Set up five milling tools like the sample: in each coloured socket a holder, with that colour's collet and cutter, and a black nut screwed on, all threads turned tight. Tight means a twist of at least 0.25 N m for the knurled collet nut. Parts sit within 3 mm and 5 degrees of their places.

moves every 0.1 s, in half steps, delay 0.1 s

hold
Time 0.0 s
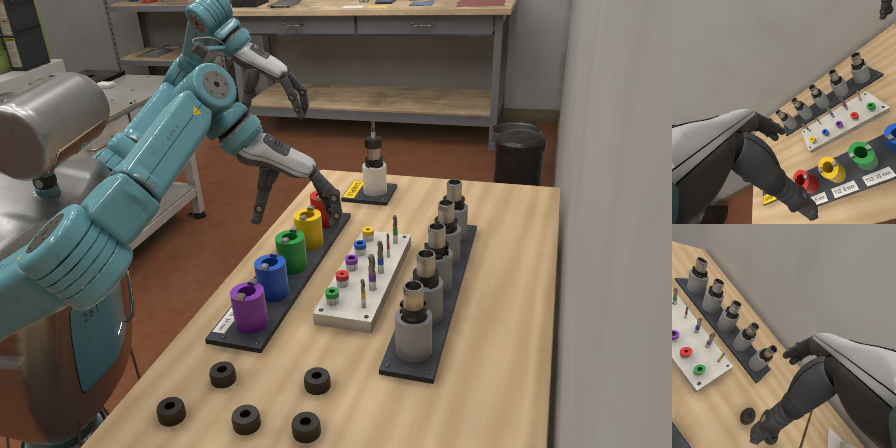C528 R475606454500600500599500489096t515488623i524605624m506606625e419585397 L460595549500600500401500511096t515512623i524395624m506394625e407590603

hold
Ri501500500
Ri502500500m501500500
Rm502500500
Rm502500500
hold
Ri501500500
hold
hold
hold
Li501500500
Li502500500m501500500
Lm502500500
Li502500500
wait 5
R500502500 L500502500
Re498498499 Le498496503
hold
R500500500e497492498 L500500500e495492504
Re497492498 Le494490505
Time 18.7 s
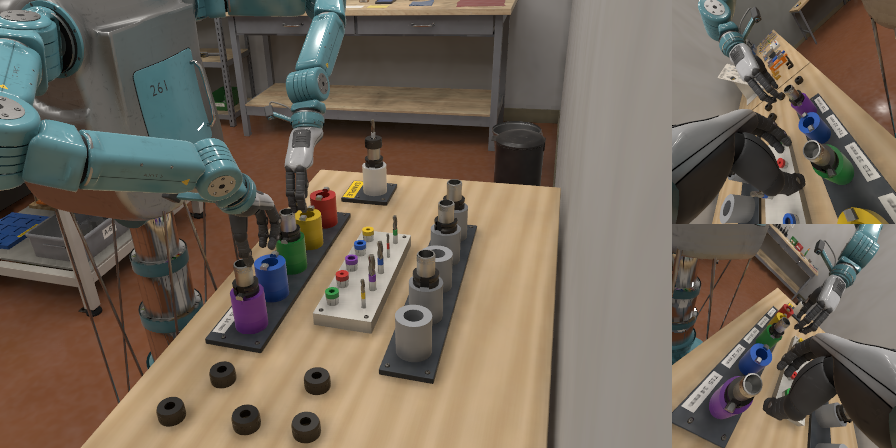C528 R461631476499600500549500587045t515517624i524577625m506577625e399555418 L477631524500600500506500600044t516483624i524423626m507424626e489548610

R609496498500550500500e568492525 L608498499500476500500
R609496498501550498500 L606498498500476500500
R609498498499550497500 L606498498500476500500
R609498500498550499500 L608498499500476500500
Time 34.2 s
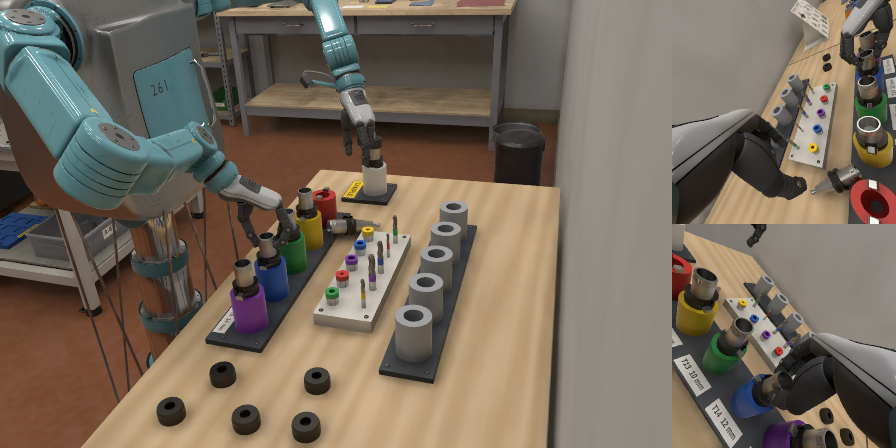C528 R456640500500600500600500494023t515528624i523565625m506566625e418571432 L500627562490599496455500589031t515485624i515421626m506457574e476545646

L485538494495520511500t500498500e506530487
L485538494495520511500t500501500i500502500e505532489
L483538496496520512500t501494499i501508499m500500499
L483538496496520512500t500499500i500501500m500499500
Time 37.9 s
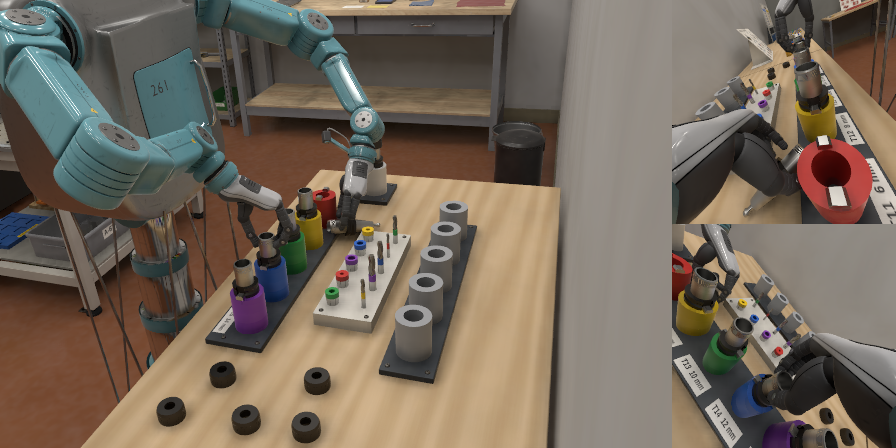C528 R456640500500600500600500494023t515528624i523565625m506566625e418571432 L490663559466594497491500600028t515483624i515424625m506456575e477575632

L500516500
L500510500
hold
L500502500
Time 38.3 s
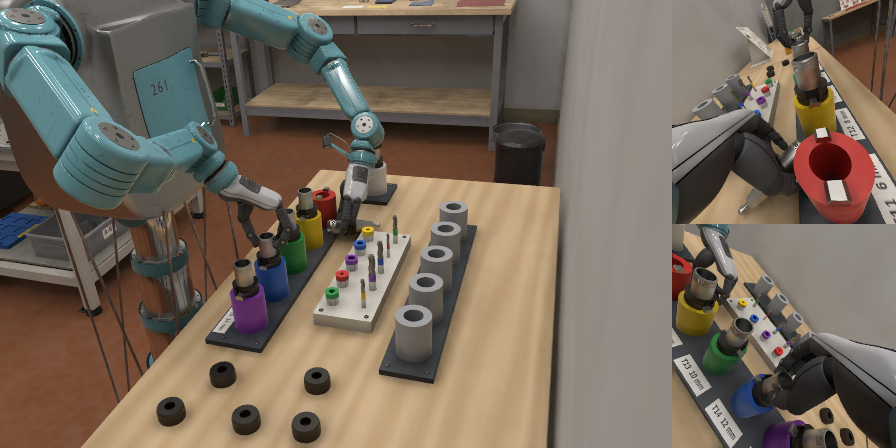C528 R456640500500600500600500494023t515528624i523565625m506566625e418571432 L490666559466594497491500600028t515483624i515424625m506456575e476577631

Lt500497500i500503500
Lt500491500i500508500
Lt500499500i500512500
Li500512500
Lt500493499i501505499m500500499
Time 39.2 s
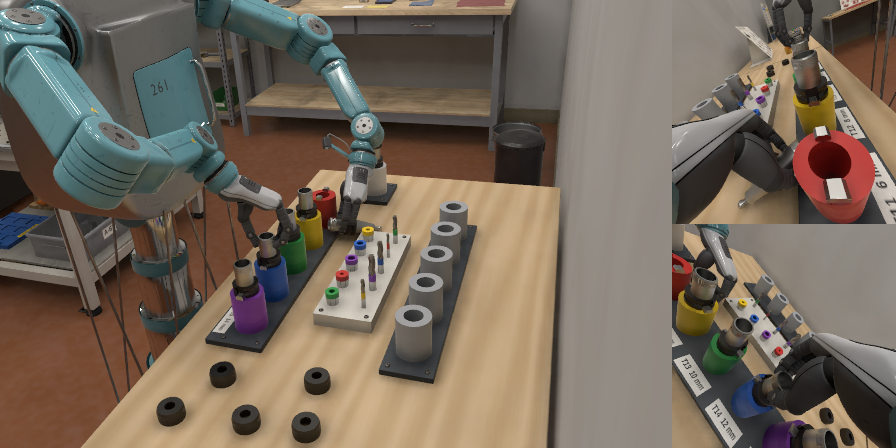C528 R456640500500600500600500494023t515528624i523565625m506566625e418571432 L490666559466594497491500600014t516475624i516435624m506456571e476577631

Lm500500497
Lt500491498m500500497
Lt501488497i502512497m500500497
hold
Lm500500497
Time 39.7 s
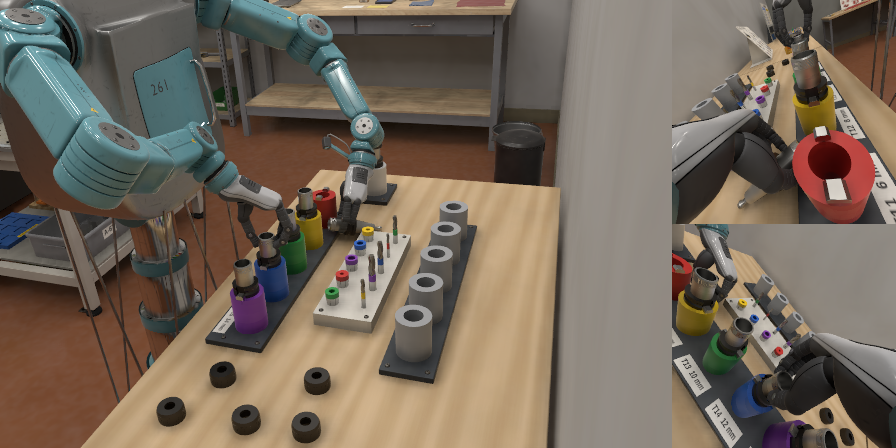C528 R456640500500600500600500494023t515528624i523565625m506566625e418571432 L490666559466594497491500600015t516475624i516435625m506456567e476577631

hold
Lm500500497
hold
hold
Lm500499499
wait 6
L500494500
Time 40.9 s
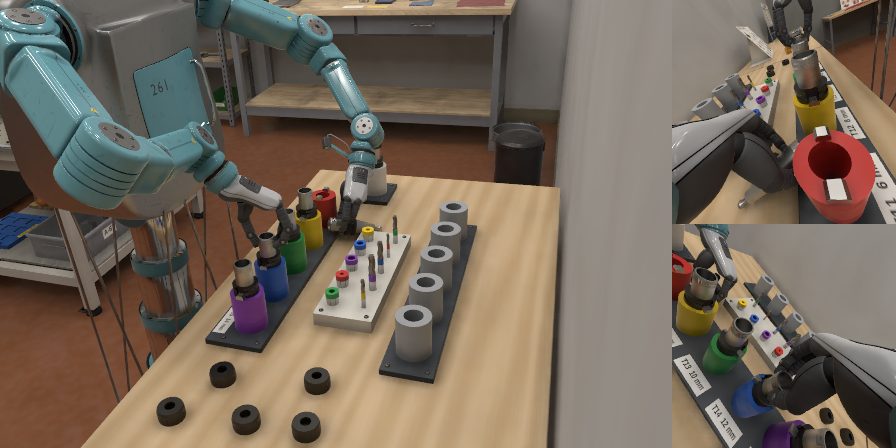C528 R456640500500600500600500494023t515528624i523565625m506566625e418571432 L490666559466594497491500600015t516475624i516435625m506455563e476577631

L500490500
L500482500
L500476500
L500472500t501484497i502515496
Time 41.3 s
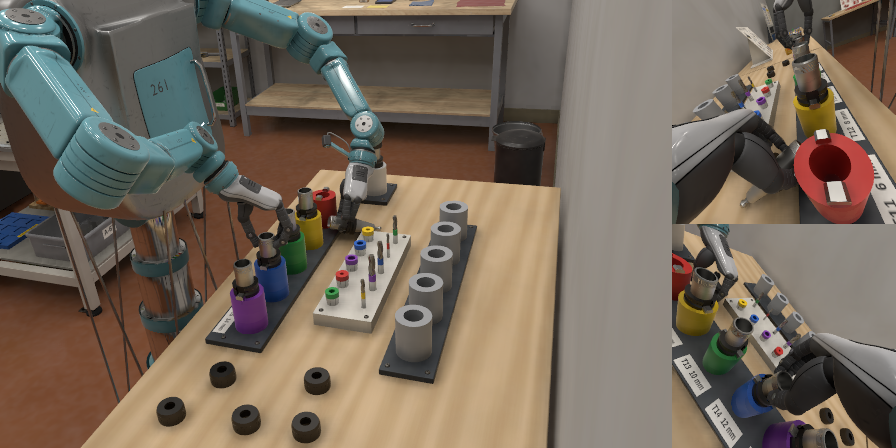C528 R456640500500600500600500494023t515528624i523565625m506566625e418571432 L490663559466594497491500600015t515475624i516434625m506455563e476575632

L500470500502500501500t501481495i502518494
L500468500t502478494i503521493
L501468498t503475492i503523491
L500470500t504473491i504526490
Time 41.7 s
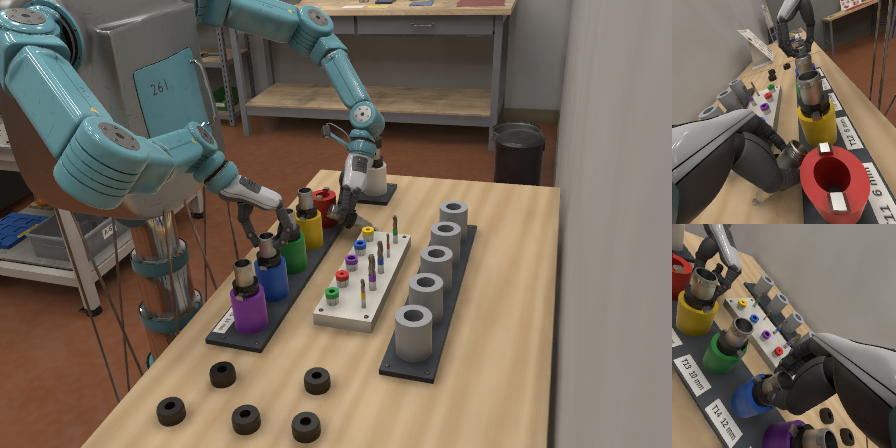C528 R456640500500600500600500494023t515528624i523565625m506566625e418571432 L490657559466594497491500600014t515475624i517435625m506455563e477571634

L500470500t504471490i503527489
L500472500t504470490i502528488
L501472498
L500470500t509471490i494527488e505478506
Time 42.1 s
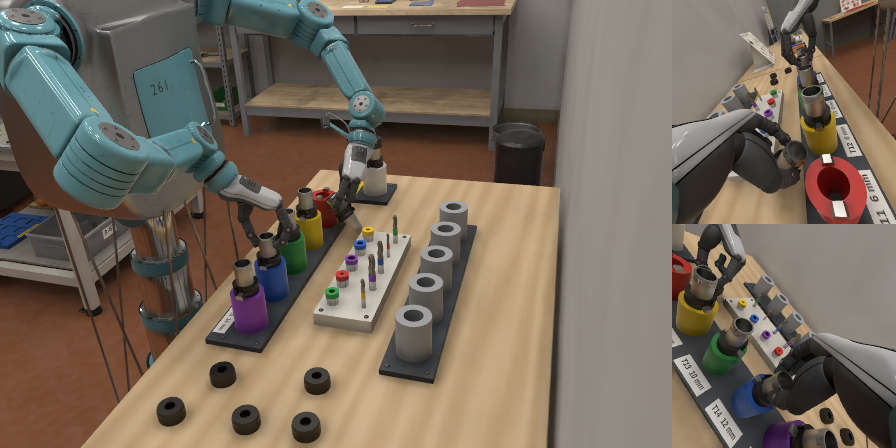C528 R456640500500600500600500494023t515528624i523565625m506566625e418571432 L490652559466594497491500600012t510473624i524436625m506455563e478568636

L500470500t511471490e504476508
L500470500
L500472500t511470489i499528487
L500470500
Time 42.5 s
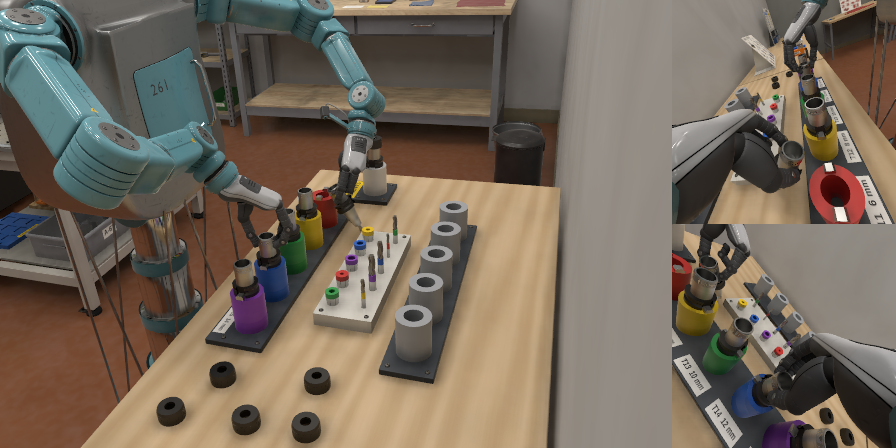C528 R456640500500600500600500494023t515528624i523565625m506566625e418571432 L490646559465594497491500600013t513474624i521436625m506455563e478564638

L500470500
L498470499i503527489
L500470500
L500470500t501470489i505526489
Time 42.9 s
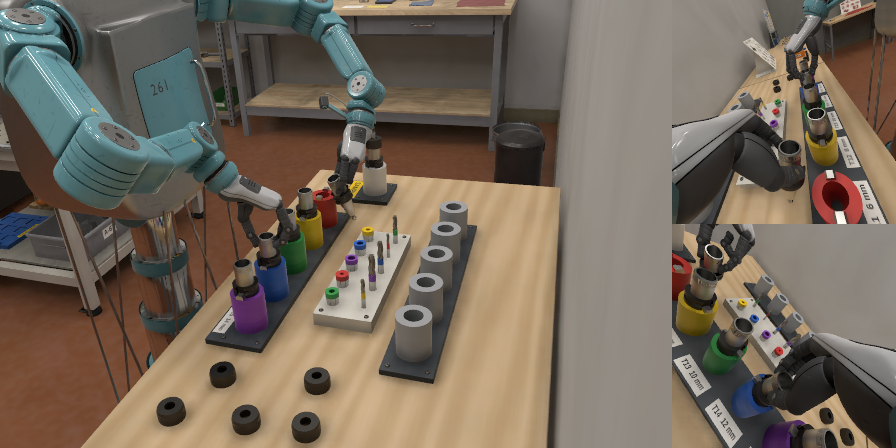C528 R456640500500600500600500494023t515528624i523565625m506566625e418571432 L490640559466594497491500600014t521474624i515436625m506455563e478561640

L500470500
L500470500
L500472500t499470489i505527488
L501470498e502480504
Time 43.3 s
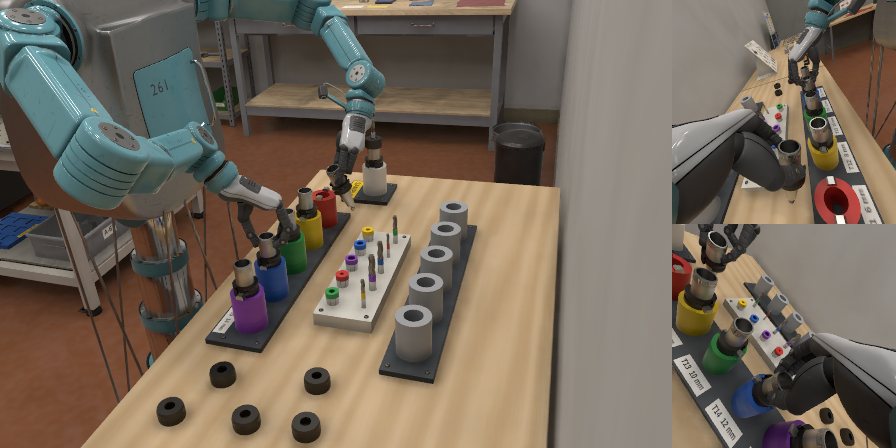C528 R456640500500600500600500494023t515528624i523565625m506566625e418571432 L490635559466594497491500600014t521474624i516435625m506455563e478558641

L500472500e502480504
L500478500
L500484500
L500490500t499471489
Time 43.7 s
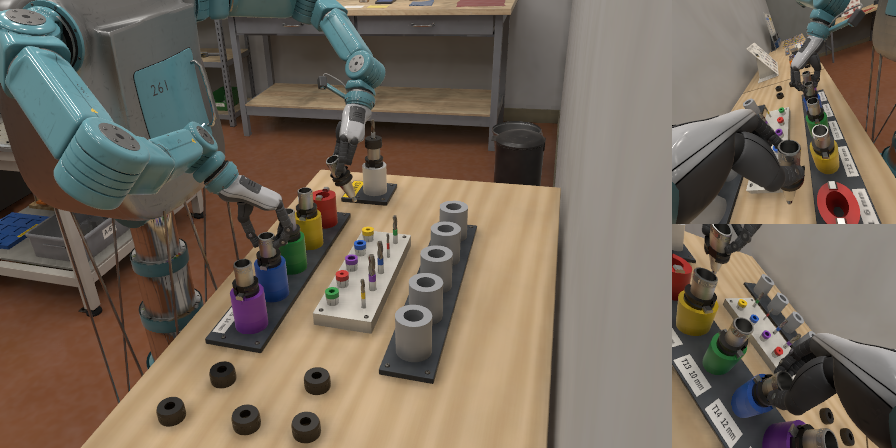C528 R456640500500600500600500494023t515528624i523565625m506566625e418571432 L490630559465594497491500600014t520474624i515435625m506455563e478555642

hold
hold
L503490499497492501500
L505484503495484504500
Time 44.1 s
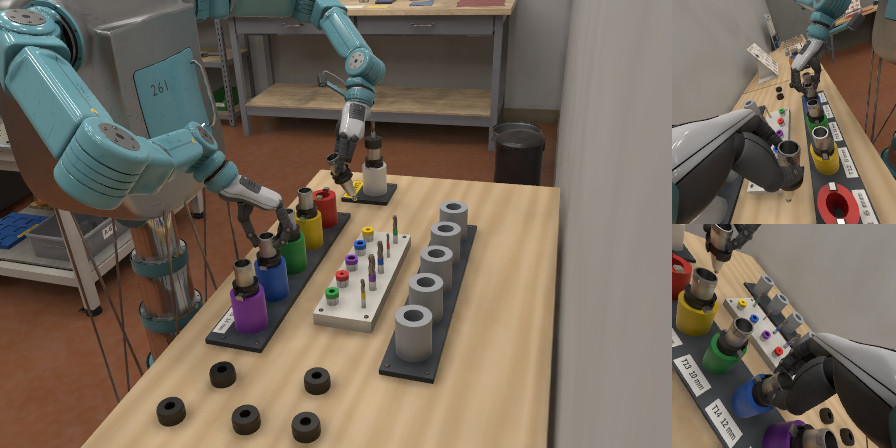C528 R456640500500600500600500494023t515528624i523565625m506566625e418571432 L490629559465594497491500600014t517474624i515435625m506455563e477555643

L503478507492478504500
L499474509491474506500
L494474513490470508500
L490478515488468506500
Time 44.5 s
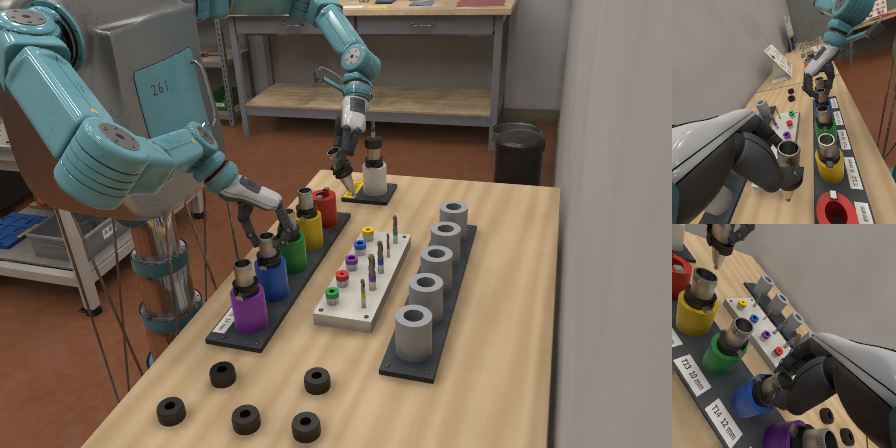C528 R456640500500600500600500494023t515528624i523565625m506566625e418571432 L490624560463591483471506595014t517474624i515435625m506455563e473554650

L485484519488468506500
L481486521490468508500t500471489i505528488
L480490522490468508500
L480492522490470508500
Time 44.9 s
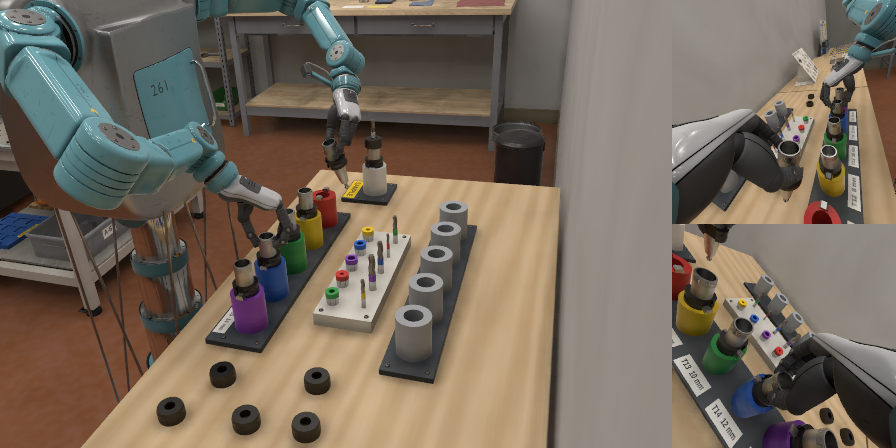C528 R456640500500600500600500494023t515528624i523565625m506566625e418571432 L487622563464588469451510587014t515474624i517435625m506455563e464552659

L477496523490470508500
L478500524490468508500t507471490
L481502523490468508500
L485504521488470506500
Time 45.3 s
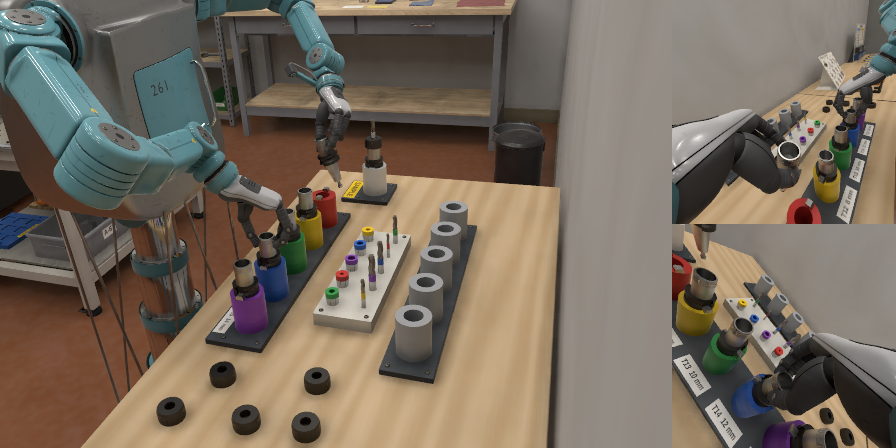C528 R456640500500600500600500494023t515528624i523565625m506566625e418571432 L483622568468583455432513572013t511473624i519435625m506455563e456551666

L488502511488478506500e475504514
Re499500502 L493502507494484505500t508471490e474518513
Re499502497 L498502506498486503500e474522513
L499504509498486503500
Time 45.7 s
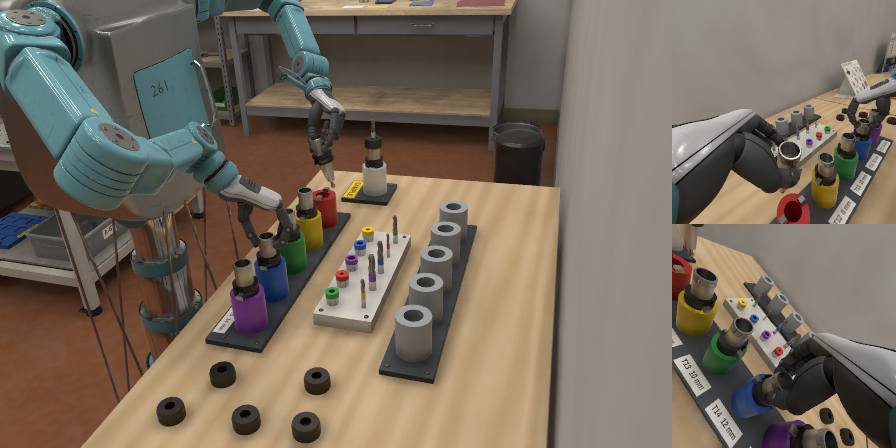C528 R456640500500600500600500494023t515528624i523565625m506566625e418571432 L481623570472578444421514559013t513474624i519435625m506455563e451553669

Re499496502 L498504506496484502500
L499506504497484501500t508471489
R500498500 L498506503496484499500e478516504
L498512506496482502500
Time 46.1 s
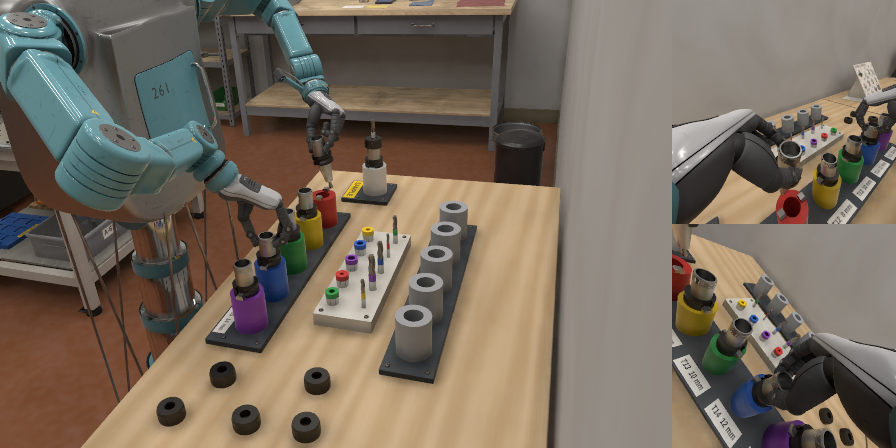C528 R456640500500600500600500494023t515528624i523565625m506566625e418571432 L481624571475577441416514552014t516474624i519435625m506455563e447557670

L503518507494484501500
L503530507496490502500
L502532504
L500532500
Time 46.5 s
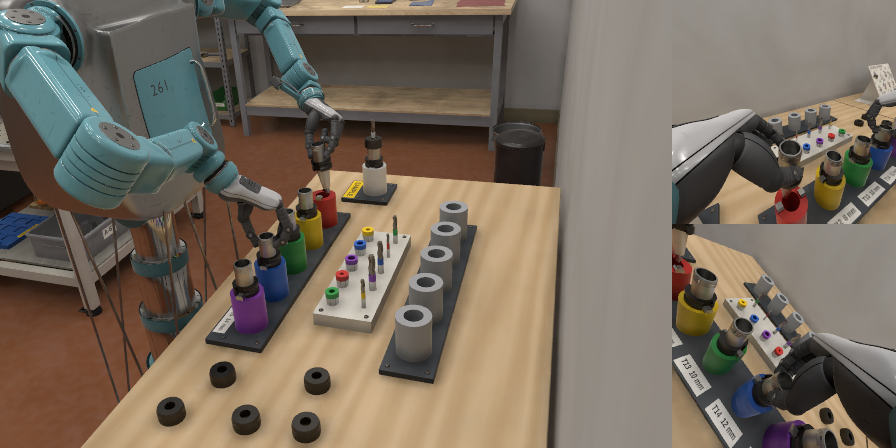C528 R456640500500600500600500494023t515528624i523565625m506566625e418571432 L481630572479575437412514545014t517474624i519435625m506455563e443563670

L500530500
L500526500
L500516500
hold
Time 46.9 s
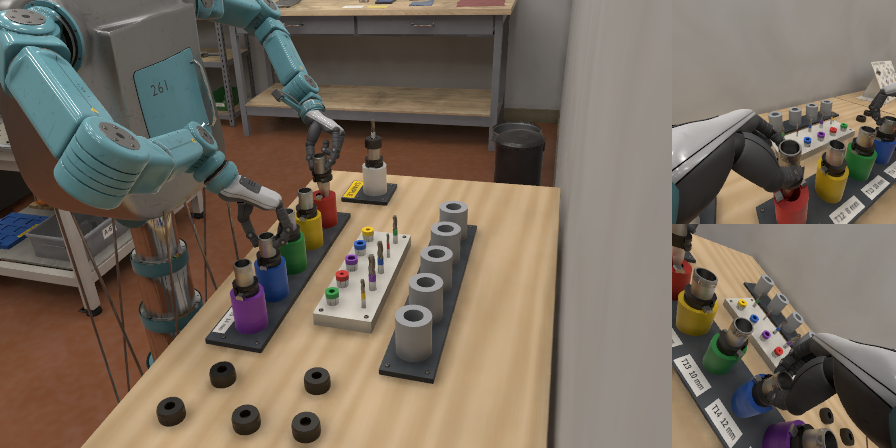C528 R456640500500600500600500494023t515528624i523565625m506566625e418571432 L481636572479575437412514545014t518474624i518435625m506455563e442568669

hold
hold
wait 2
L501496498
hold
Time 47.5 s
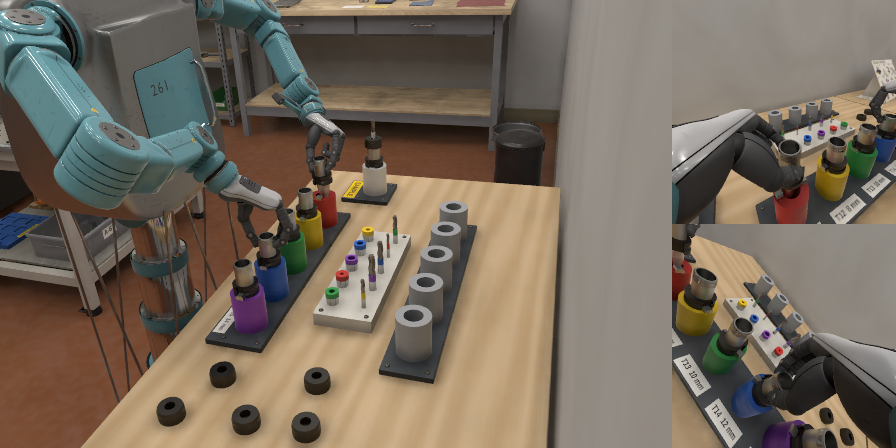C528 R456640500500600500600500494023t515528624i523565625m506566625e418571432 L481636572479575437412514545014t518474624i518435625m506455563e442568669

hold
hold
L500504500502498501500
L499510502502498504500
L499516502
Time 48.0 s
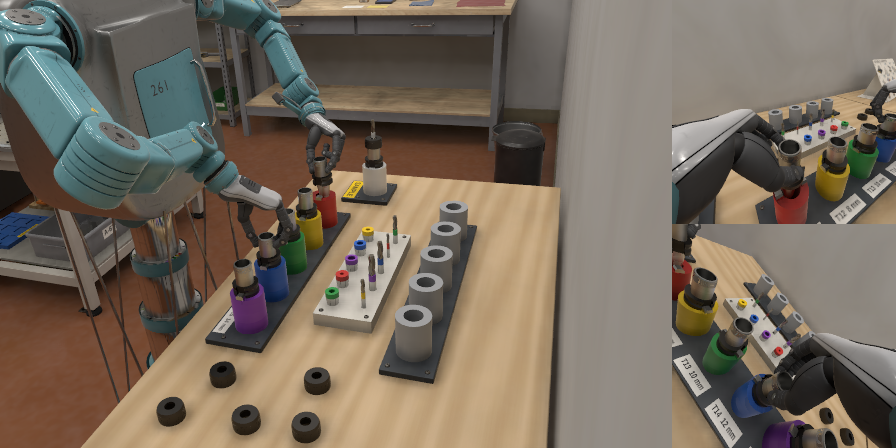C528 R456640500500600500600500494023t515528624i523565625m506566625e418571432 L481637572478575437411512545014t518474624i518435625m506455563e443568669

L499518502
L499516502
L500512500
L500512500
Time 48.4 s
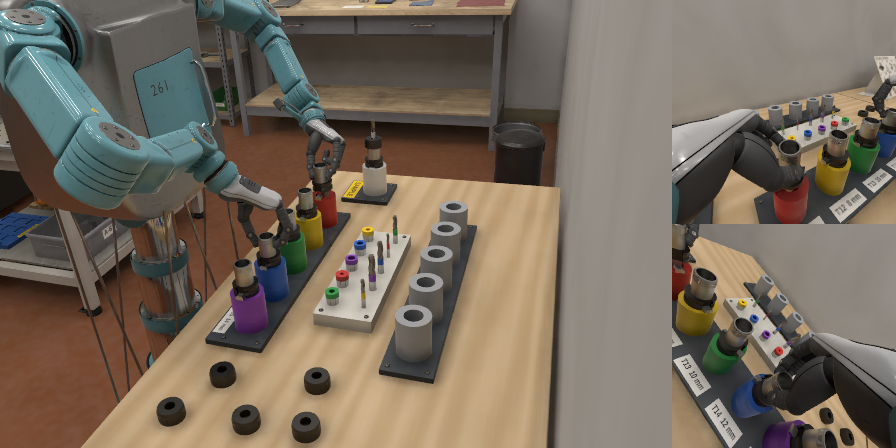C528 R456640500500600500600500494023t515528624i523565625m506566625e418571432 L481641572478575437411511545014t519474624i518435625m506455563e442571668

L502510501
L502508501
L500508500
L499510502
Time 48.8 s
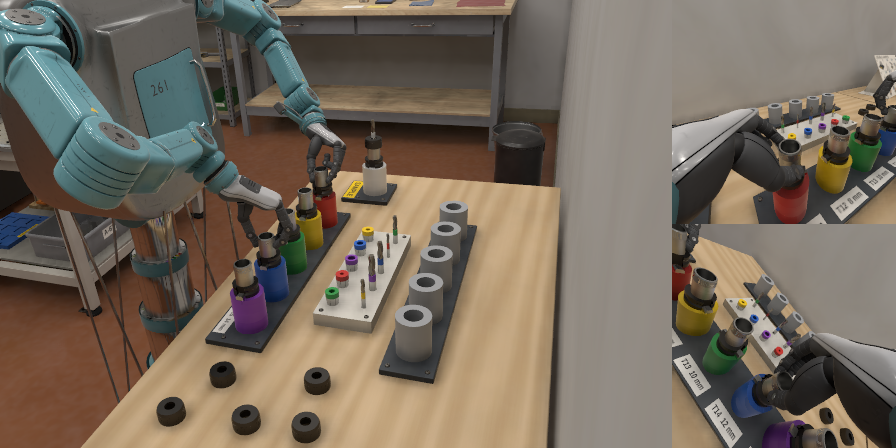C528 R456640500500600500600500494023t515528624i523565625m506566625e418571432 L481643572478575437411512545013t521474624i518435625m506455563e442573667

L501508503
hold
L498500499t499471490
hold
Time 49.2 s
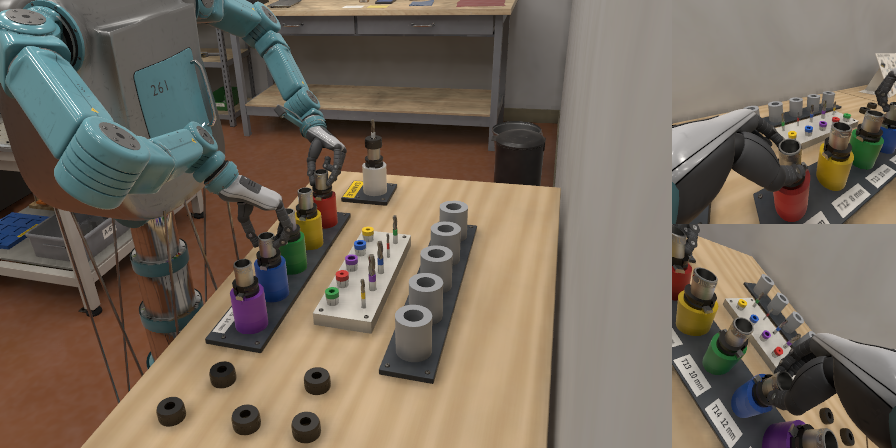C528 R456640500500600500600500494023t515528624i523565625m506566625e418571432 L481644572479575437411512544014t521474624i518435625m506455563e442574667

hold
L497500501t499477493i501522492
L496502499t500492498i500508498
L497500501t500501500i501500500
L498496503i501499500
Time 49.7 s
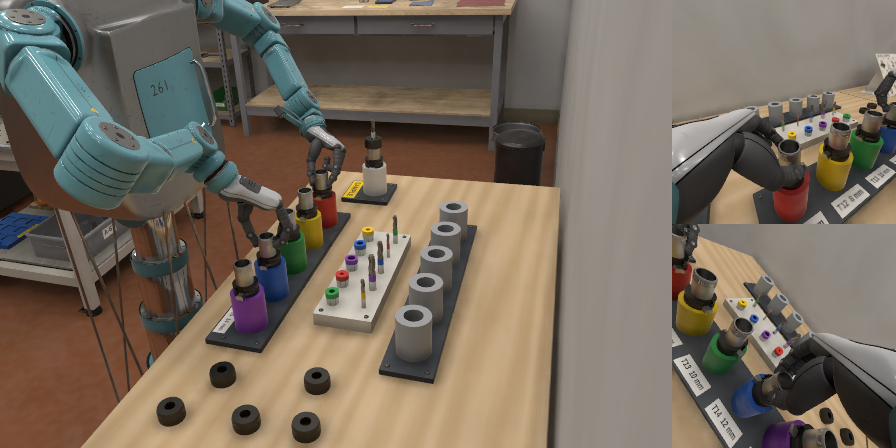C528 R456640500500600500600500494023t515528624i523565625m506566625e418571432 L481644572479575437411512544016t521475624i518433626m506455563e442574667

L499486504503502499500t500502500i501499500
L501474506507504497500
L502464504515504493500t500504500i500498500
L502458501521506490500t498505500i499496500m500501503
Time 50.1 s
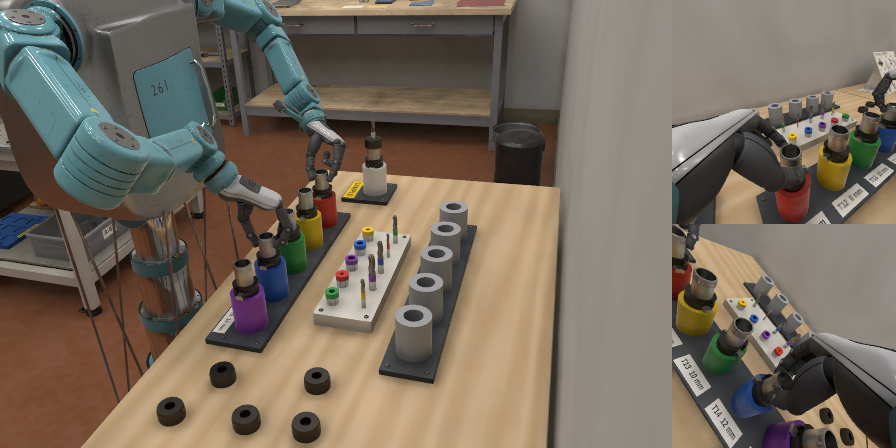C528 R456640500500600500600500494023t515528624i523565625m506566625e418571432 L481638573480580444413511547020t520478624i518430626m506455563e444568668

L505458496526508487500t497509500i498489499m500501507
L508458491529508486500t496502500i498495500m500502507
L510458482532508486500t497505500i498492500m500500506
L513460475532510486500t498502500i499497500m500500505
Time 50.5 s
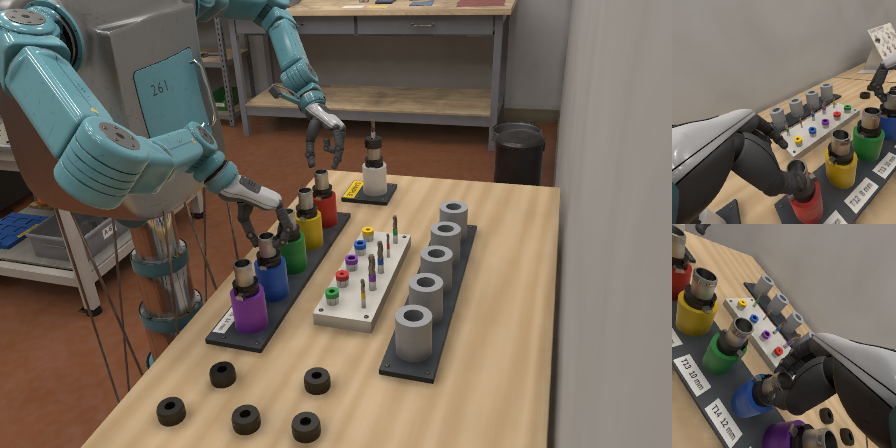C528 R456640500500600500600500494023t515528624i523565625m506566625e418571432 L483631572485591461416509553028t517483624i516423626m506457570e450560667

L512468472532510486500t498508500i499492500
L513476475533510484500t499503500i500498500
L512484479533510484500t499507500i499494500
L511490481529508486500t500508500i500493500
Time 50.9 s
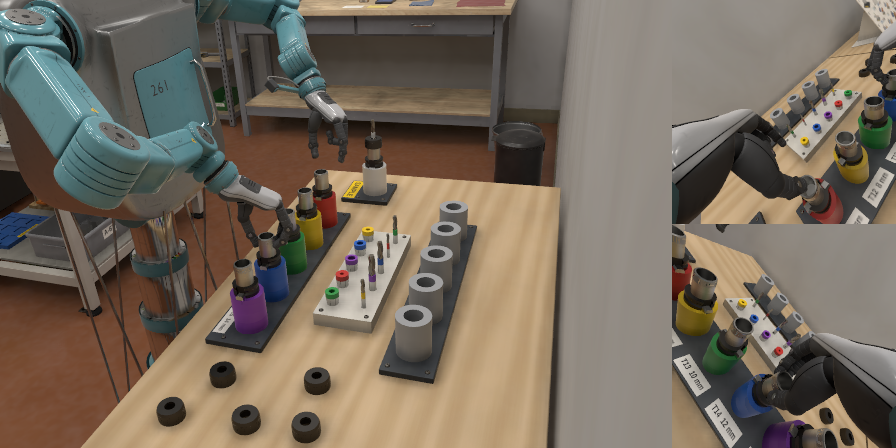C528 R456640500500600500600500494023t515528624i523565625m506566625e418571432 L486626567493599484421504561036t515489624i515417626m506457574e458564661

L507496486526508487500i500494500
L507498490522506489500t500504500
L503498495
L501500498504500498500
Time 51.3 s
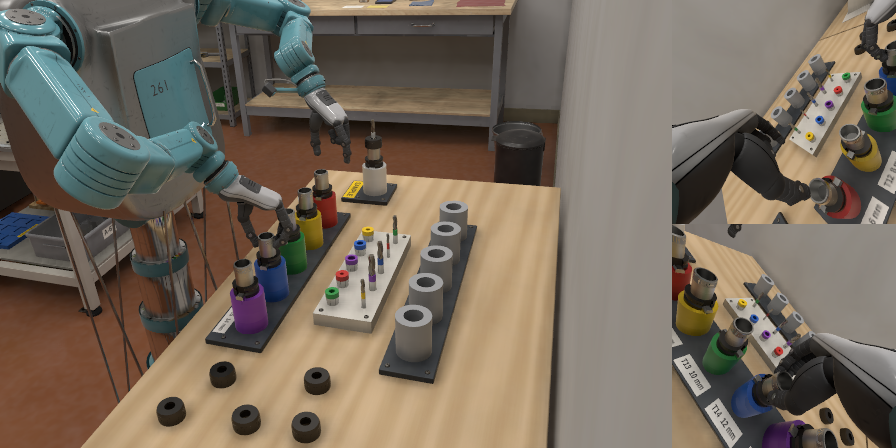C528 R456640500500600500600500494023t515528624i523565625m506566625e418571432 L487625566500600500424500565046t515496624i515411626m506457574e464568655

hold
hold
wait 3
L499502502
hold
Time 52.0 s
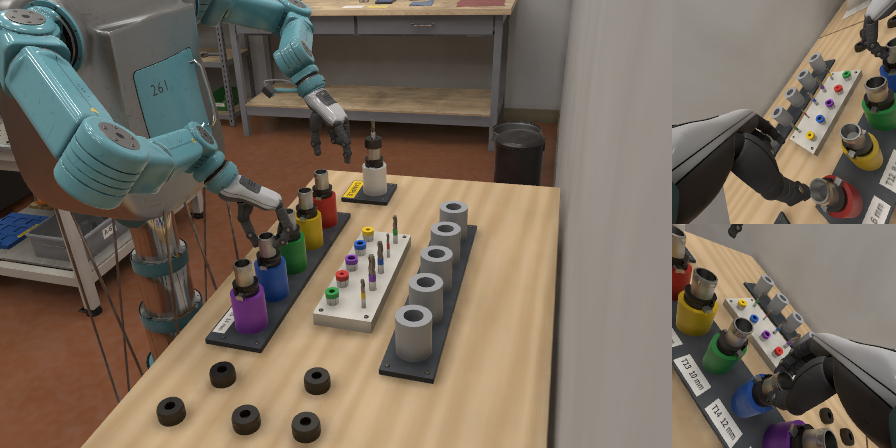C528 R456640500500600500600500494023t515528624i523565625m506566625e418571432 L487626566500600500424500565046t515496624i515411626m506457574e464568655

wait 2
Lt500501500i500499500m500500501
Lt500504500i502495500m499499512
Lt500510500i505489500m498490532
Lt500514499i506489500m499462547
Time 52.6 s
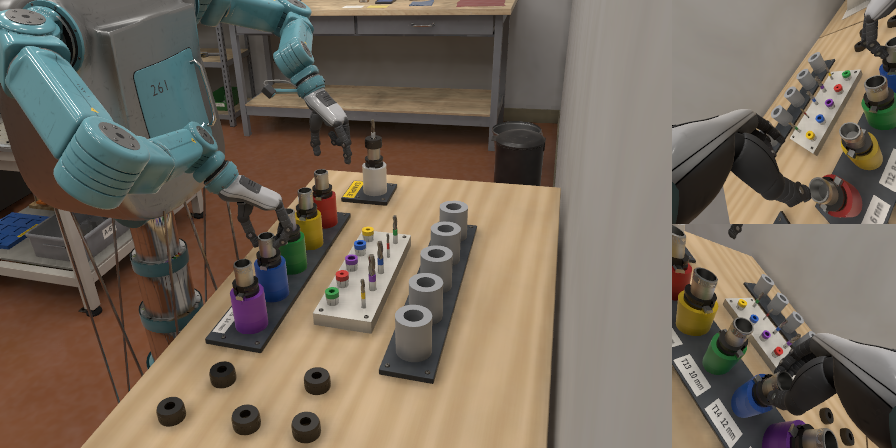C528 R456640500500600500600500494023t515528624i523565625m506566625e418571432 L487626566500600500424500565054t515500625i517406626m506456588e464568655

Lt500512499i506489499m501440538
Li504494499m502455520
Lt500503499m502473502
Lm501488499
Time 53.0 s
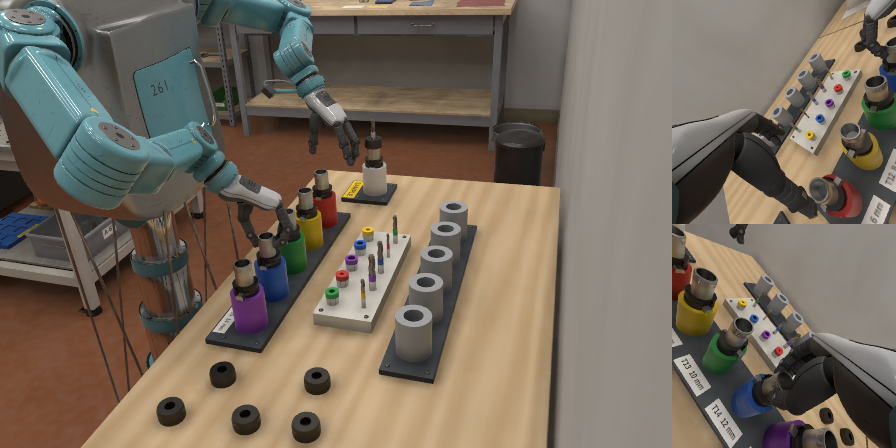C528 R456640500500600500600500494023t515528624i523565625m506566625e418571432 L487626566500600500424500565096t515511623i523395625m506402626e464568655

Lm500492499
hold
hold
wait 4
Rt502526491i499487496m500487495 L502502497t500496501i500503501m500501500
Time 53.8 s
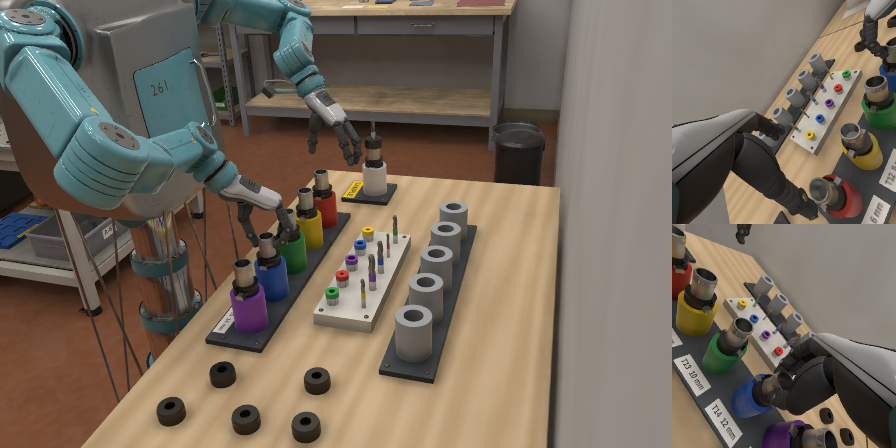C528 R456640500500600500600500494023t515528624i523565625m506566625e418571432 L487626566500600500424500565096t515512623i523395624m506394625e464568655

R500500500t501512497i499494498m500494498 L506502492500502500500t500488502i500508501m500507500
Rt500499500i499500500m499500500 L510504485t500483502i500513501m500512500
R500494500t500499500i499501500m500501500 L513508482500502500500t500486501i500512500m500512500
R498480499t500499500i500502500m500502500 L513512478500502500500t500489500i500510500m500512500
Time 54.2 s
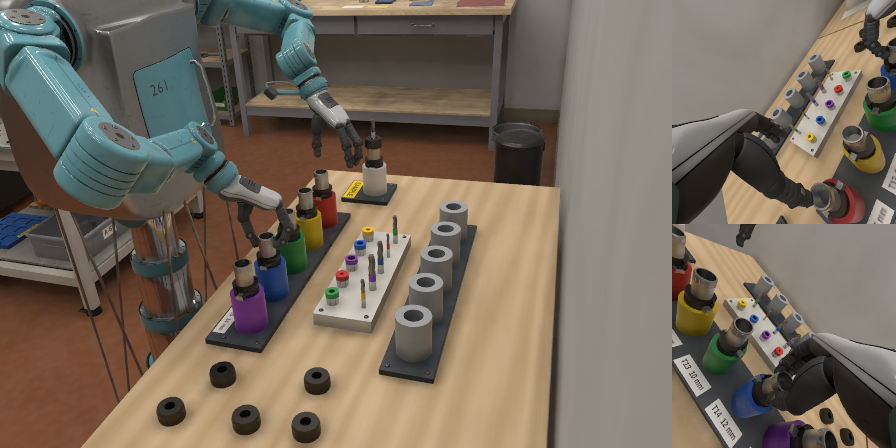C528 R456640500500600500600500494026t515526624i523566625m506568625e418571432 L489627563500600500425500566076t515497625i523408626m506404625e465570652

R499464497t500501500i500500499m501500500 L517516475500502500500t500490500i500510500m500512500
R505450496500498500500t500499500i500501500m500501500 L519522472500504500500t500488500i500511500m500512500
R515444493500496500500t500494500i500505500m500505500 L521528470t500489500i500510500m500512500
R534458482500494500500t500495500m500504500e500456486 L522532469500502500500t500491500i500511500m500512500
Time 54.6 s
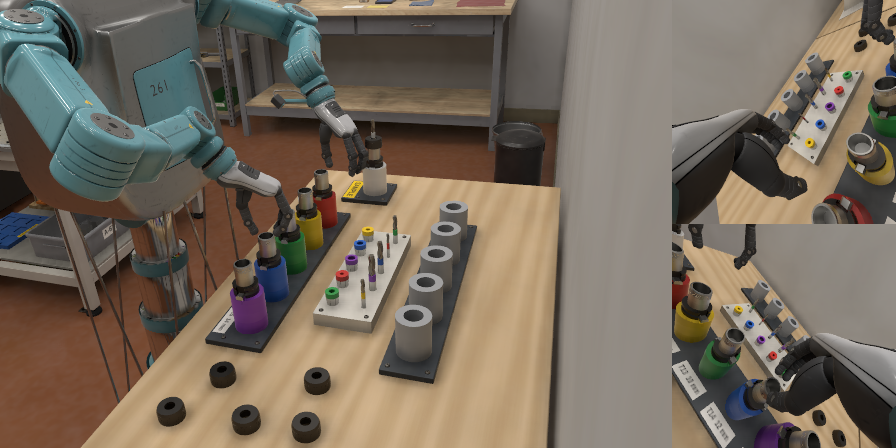C528 R458629499501600500600499496033t515523624i523570625m506571625e418565430 L494632557500600500426500567047t515483625i523422626m506421625e468574647

R553478473500490500500i500504500 L523534467500504500500t500499499i500501499m500502499
R553500473500490500500 L523534467i500502500m500501500
R543518476500492500500 L522534469500504500500t500501500i500501500m500501500
R543540476500492500500 L521534470t500496500i500505500m500504500
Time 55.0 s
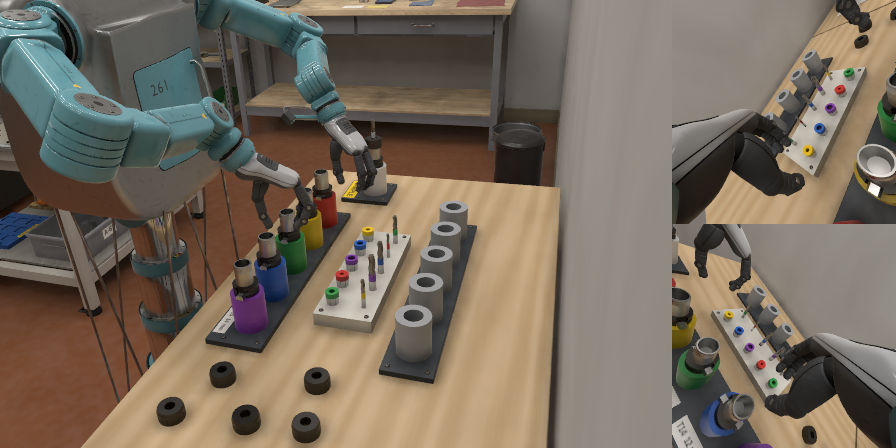C528 R469631494500600500600500503036t515521624i523572625m506572625e417560428 L499640550499600501428499570042t515482624i523425626m506424625e471578639

R547562474500490500500 L521536470499502497500t500499500i500502500m500502500
R555576470501488498500e508518510 L521538470499504497500t500499500i500501500
R558582470501488498500 L519540472t500495499i500503499m500502499
R554582472500490500500 L516540477500502500500t500499500i500501500m500501500
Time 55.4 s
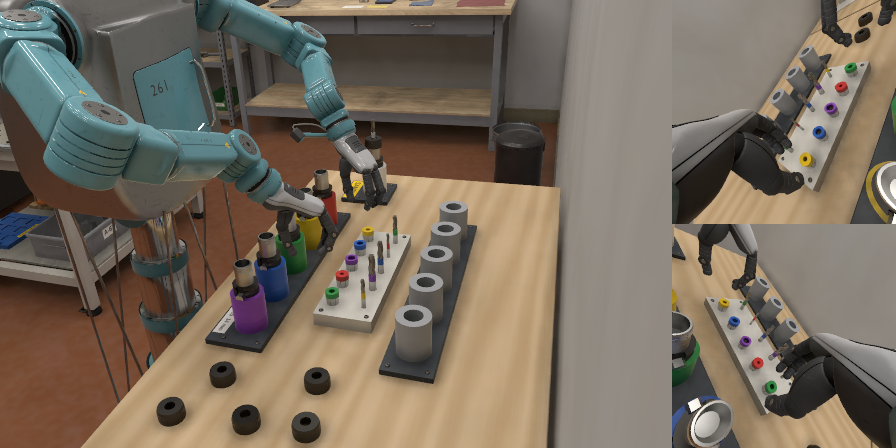C528 R480647488500600500599500511036t515521624i523572625m506572625e418564430 L503648544500600501430500571036t515479624i523429625m506427625e472583632

R545580478500492500500 L513540482t500495500i500503500m500502500
R526566487 L508538489t500501501i500499501
R511552495499498497500t501504500i500498500m500497500 L502538497
R503534499t501510500i500492500m500492500 L500534500t500502500
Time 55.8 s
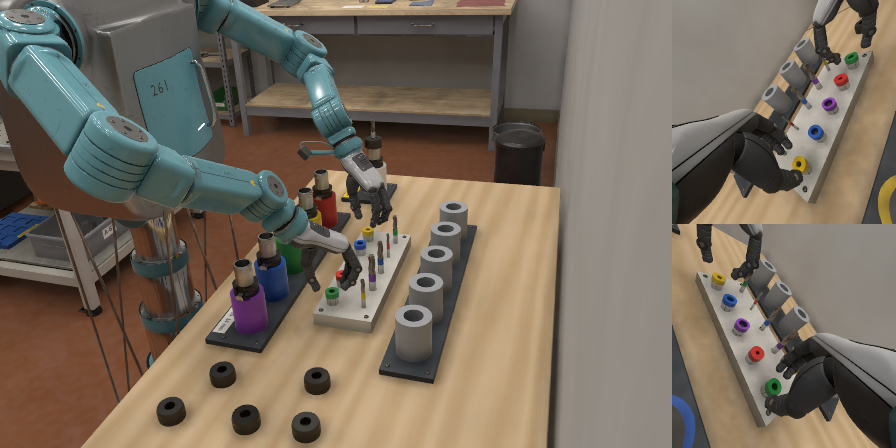C528 R485660485500600500599500514033t515523624i523571625m506571625e421571435 L504656542500600501430499571035t515478625i523428626m506428625e472587628

R500518500t500513500i500489500m500488500 L499528502
R500506500500500500500t500507500m500493500 L502520501
Rt500503499i500500499m500500499 L500516500
Rt501507497i500501499m500499498 L500512500
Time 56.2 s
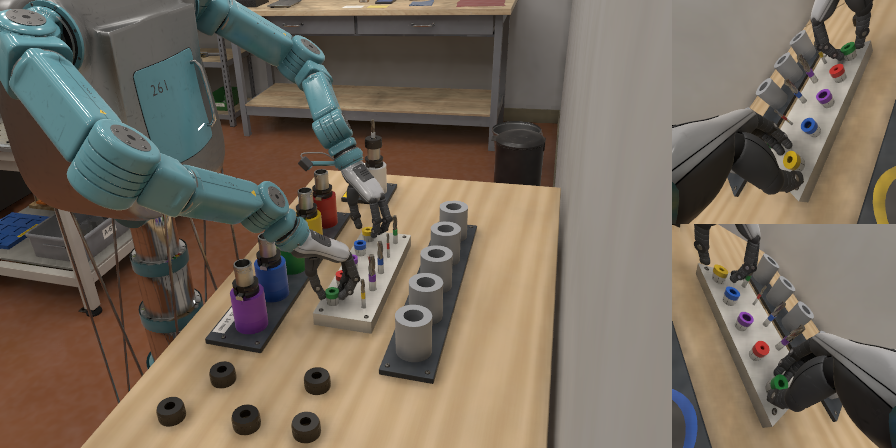C528 R485661485500600500599500514020t515529625i524564625m506565626e420573435 L504660542500600501430500571036t515479624i523428626m506428625e470589627

Rt501509497i500499499m500497498 L500508500t500497500i500505499m500502500
L500506500t500491500i500510499m500508500
Ri499496499m500494498 Lt500488500i500512499m500511500
L500502500t500490500i500505500m500510500
